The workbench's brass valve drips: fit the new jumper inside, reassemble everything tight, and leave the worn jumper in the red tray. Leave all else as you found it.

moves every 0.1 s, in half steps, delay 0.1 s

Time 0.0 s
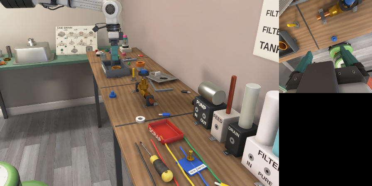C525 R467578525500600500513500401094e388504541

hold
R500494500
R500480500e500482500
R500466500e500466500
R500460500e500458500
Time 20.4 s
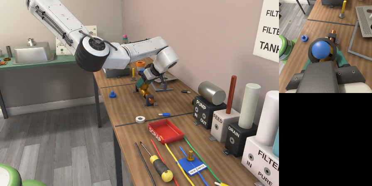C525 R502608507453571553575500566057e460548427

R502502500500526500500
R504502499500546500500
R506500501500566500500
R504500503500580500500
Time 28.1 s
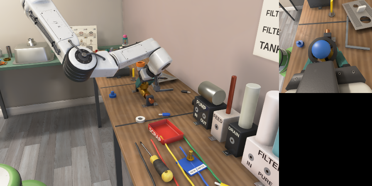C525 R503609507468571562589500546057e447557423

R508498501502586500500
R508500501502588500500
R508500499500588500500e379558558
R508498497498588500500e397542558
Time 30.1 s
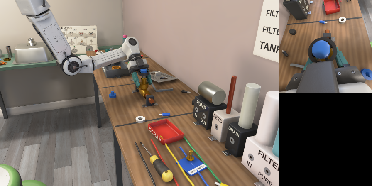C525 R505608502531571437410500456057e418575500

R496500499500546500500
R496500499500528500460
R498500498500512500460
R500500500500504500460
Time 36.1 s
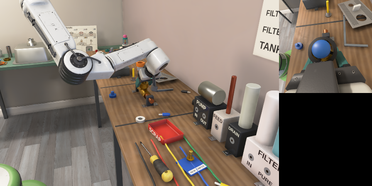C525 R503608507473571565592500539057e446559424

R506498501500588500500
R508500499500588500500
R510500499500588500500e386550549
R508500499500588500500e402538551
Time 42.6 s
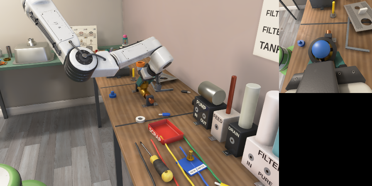C525 R503607507465571561587500549046e450557426

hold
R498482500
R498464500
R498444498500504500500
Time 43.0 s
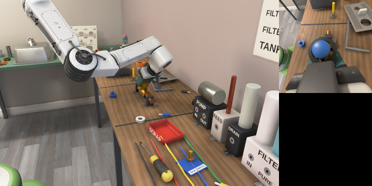C525 R502606507465571562587500549046e450557426

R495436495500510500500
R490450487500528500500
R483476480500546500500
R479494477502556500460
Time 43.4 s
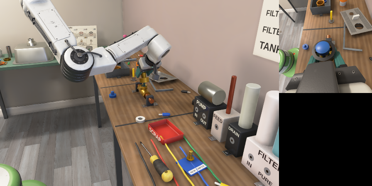C525 R502595506469571563590500544047e446556420

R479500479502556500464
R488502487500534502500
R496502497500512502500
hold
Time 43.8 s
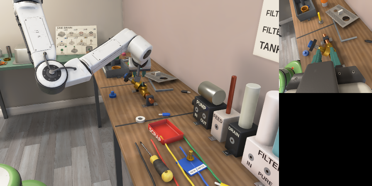C525 R498594502496571571600500506027e426566418

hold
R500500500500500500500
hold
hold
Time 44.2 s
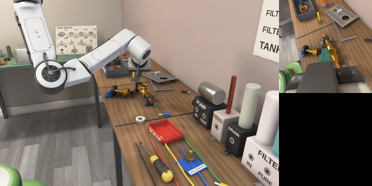C525 R498594502496571571600500506000e426566419

hold
R492504501488488498540
R484510504473478495540
R481514507463470495540
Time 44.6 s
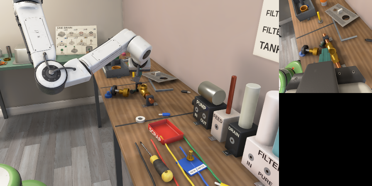C525 R498594502496571570600500506000e428565418

R479516507459466491540
R478516505458464487540
R478516505460464485540
R481516507459464483540
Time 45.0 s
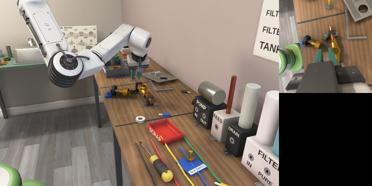C525 R493598503486589543595499532026e441557417

R481516507461464481500
R481514507463464479500
R483514506465464476500
R483514506466464472500
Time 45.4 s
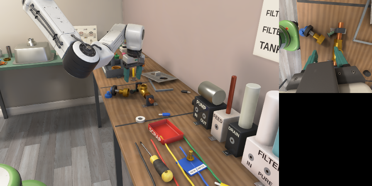C525 R490601504490598516585500553057e454550421

R483514506468464470500
R483512508469464468500
R485512510471464467500
R485512508473464465500
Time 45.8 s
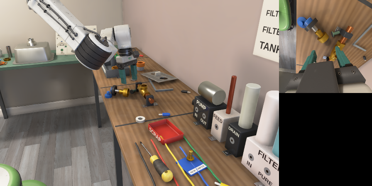C525 R486604506513599489566499575066e463546428

R485512508477464463500e515504536
R483512510479464462500e502518534
R483512512481466462500e494524529
R487510510485468464500e483530520
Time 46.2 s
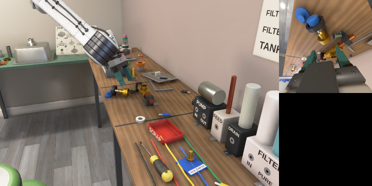C525 R483607508542588480543500590066e467546435

R489508510490474471500e475532509
R493504505496486482500e482522502
Re492508501
hold
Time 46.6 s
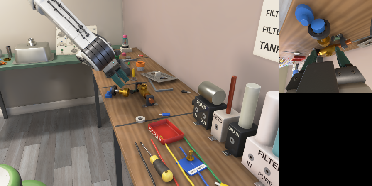C525 R480609509562577483527500596066e463552438

R500500500500500500500
hold
hold
R502512500500500500493
R502528500
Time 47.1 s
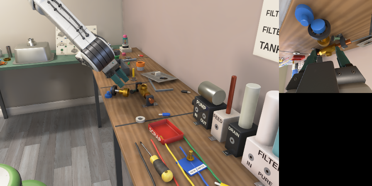C525 R480609509563575483526500597066e463552438

R500542498
R500546498
R502540498
R500532500
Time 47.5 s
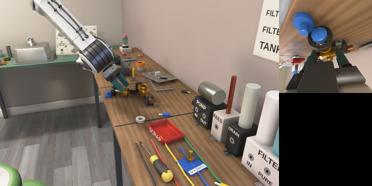C525 R480616509563575483526500597058e461554439

R498526500
R498522500
R500512500
hold
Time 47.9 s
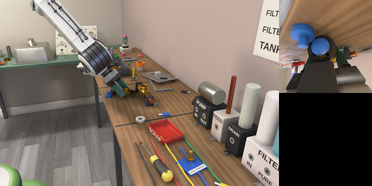C525 R480622509563575483526500597059e460555440

hold
R500500500500500500460
R500500500500500500460
R500500500500500500460
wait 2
R500498500500500500460
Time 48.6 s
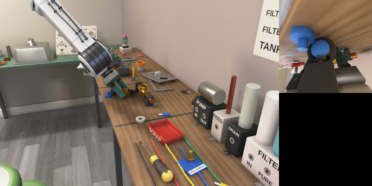C525 R481623509563575483526500597054e460555440

R500498500500500500460
R500498500500500500490
R500500500500500500490
R500500500500500500490
hold
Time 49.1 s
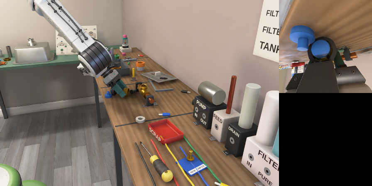C525 R481623509563575483526500597045e460555440

hold
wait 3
R498484500501500506500
R498468500504500514500
R500456498507502519500
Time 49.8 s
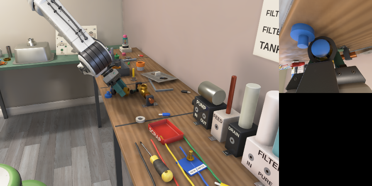C525 R480621509561577483526500597045e460555439

R497454496507506523500e506482473
R497456492510516531500
R498462488513528539500
R498470484518534542500
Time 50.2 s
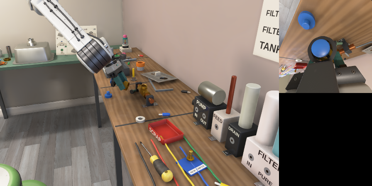C525 R480612508544589485534499594045e460552433

R498474482519536540500
R496476484521538538500
R498478484523538537500
R498478486527536535500e462514471
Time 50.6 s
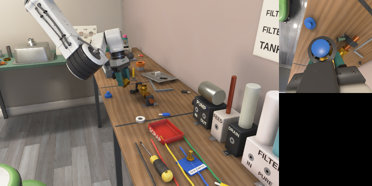C525 R479607505513599491558500582045e453555428

R498476486529538533500e474494459
R498478486530540528500e468494458
R502482484532540526500
R502488484531542522500
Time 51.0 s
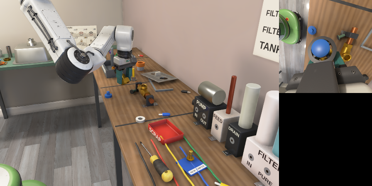C525 R479603502493599509576500565045e446556420

R504494481529546518500
R504498481528548512500
R504502481526550511500
R506506481523550507500
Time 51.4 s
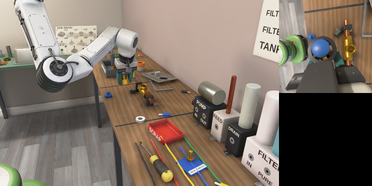C525 R480602498487593534593499537045e431562416

R505512479523552505500
R507514477520552501500
R507514475520554499500
R509514475520554497500
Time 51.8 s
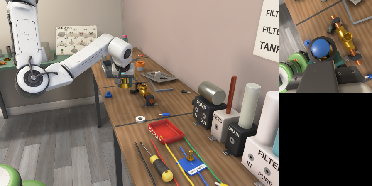C525 R481604494503584554600500495045e411568416

R509514475520554495500
R509518475517552494500
R507522475517552492500
R505538479515544492500
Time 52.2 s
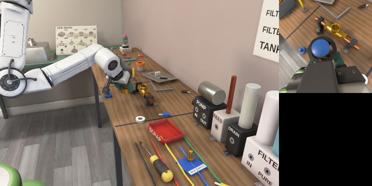C525 R483608489525577559592500462045e391571419

R504550483511532494500
R503550492506516497500
R501540496
R500522500
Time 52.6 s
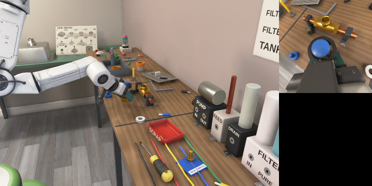C525 R484617486542571557580500440045e379571423

hold
hold
hold
R500508498
R498518498
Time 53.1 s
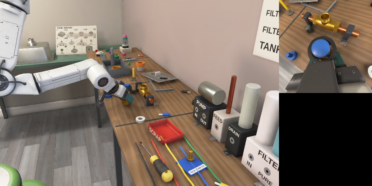C525 R484620486542571557580500440045e379571423

R498520500e499500496
R500514500500502500525e502500498
R500508500
hold
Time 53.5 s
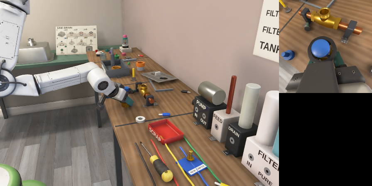C525 R484623486542571557580500440045e379571423

hold
hold
hold
hold
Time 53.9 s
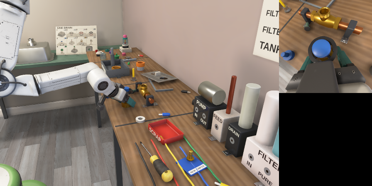C525 R484624486542571557580500440070e379571423

hold
R498482498
R497460496
R495432493
R493410493
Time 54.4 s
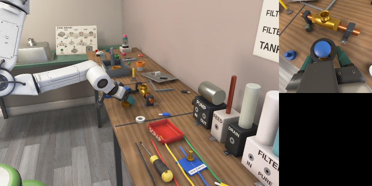C525 R484620485542571557580500440070e379571423

R492394501496500503500
R494396517491502505466
R502434558482504515500
R506482594471506524500
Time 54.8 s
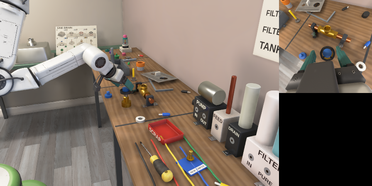C525 R482599486542573554580500439070e380571422

R510512610467508527500
R508522604465508527500
R507544584467506527500
R508570557469504526500
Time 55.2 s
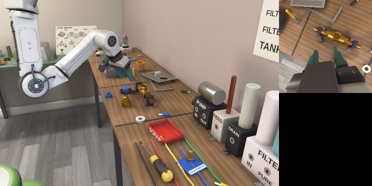C525 R484599506529589534577500436046e400582448

R508572529477502521500
R506554513484500514500
R503530504491500507500
hold
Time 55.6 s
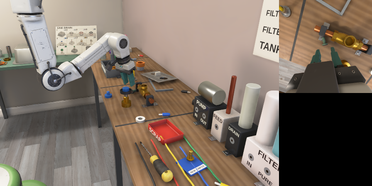C525 R485612514515597518575500434036e405584469

hold
hold
hold
R502512502500500500497
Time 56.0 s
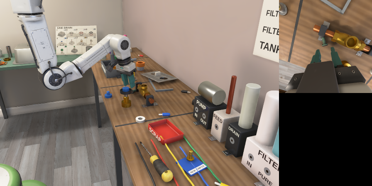C525 R485614514514598516575500434036e405584470

R505524505
R505534505
R505536507
R505532505
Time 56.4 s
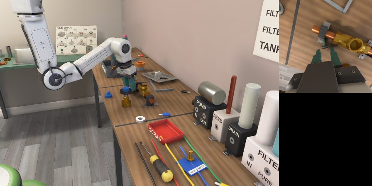C525 R486619515514598516575500434033e405584470

R503526504
R502520502
R502518502
hold
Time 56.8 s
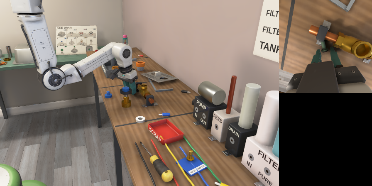C525 R487624516514598516575500434033e405584469

R500502502
hold
R500500500500500500467
hold
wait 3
